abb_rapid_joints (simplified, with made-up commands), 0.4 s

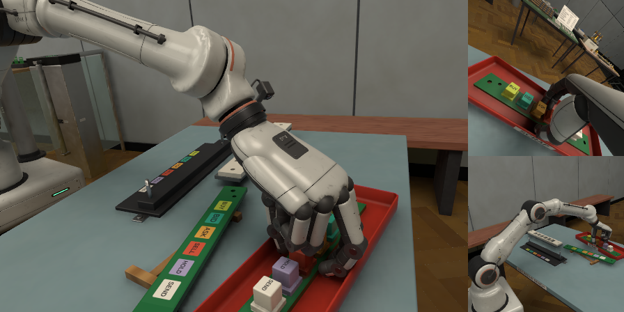R joints -8 49 61 -21 40 7, 881 111 873, 0 1 -100, 100 -5 0, 50, tips 21 28 176, 34 101 178, 9 98 177, -15 61 79, -31 60 72. Torso joints 438. Base. Camera 1041 -253 1182, -56 74 -37, 82 57 -9
MoveAbsJ [-7.8,48.6,60.5,-21.1,40.4,7.2], v10, fine, tool0;
g_MoveTo 50.3;
Set_thumb [20.9,28.1,176.5];
Set_index [33.6,101.3,177.9];
Set_middle [9.0,98.1,176.9];
Set_ring [-14.6,61.2,79.4];
Set_little [-31.2,59.7,72.3];
Set_torso [438.1];
Set_base [0.0,0.0,0.0];

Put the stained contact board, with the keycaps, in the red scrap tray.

MoveAbsJ [-7.8,48.3,60.7,-21.1,40.6,7.0], v10, fine, tool0;
g_MoveTo 62.8;
Set_thumb [21.2,20.6,176.2];
Set_index [32.6,101.7,177.9];
Set_middle [9.4,106.6,178.3];
Set_ring [-14.6,61.1,79.4];
Set_little [-32.2,59.7,72.3];
Set_base [-0.1,0.0,0.0];
